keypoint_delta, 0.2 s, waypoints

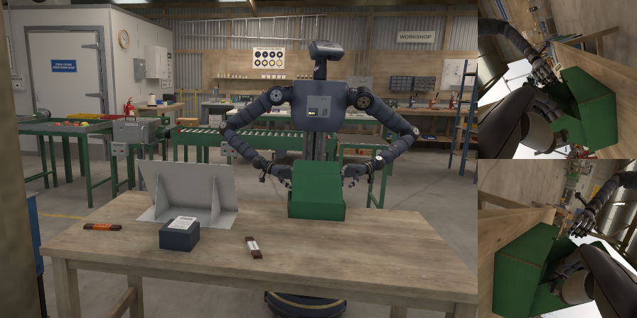R 261 501 1593, 25 39 -89, 97 -7 25, 0, tips 16 40 124, 21 54 126, 4 53 125, -13 53 121, -27 54 109. L 521 484 1586, -46 40 -80, 88 8 -47, 21, tips 15 -29 124, 21 -64 125, 4 -65 125, -12 -65 122, -28 -67 109. Base. Camera 611, 0 23 97, 100 -2 0

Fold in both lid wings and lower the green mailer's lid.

R500500499497501500505500502t499512496i500492497m500497498r500498499l500498499 L511487488517504496507500494t500502500i500498500m500498500r500498500l500498500 B500500500
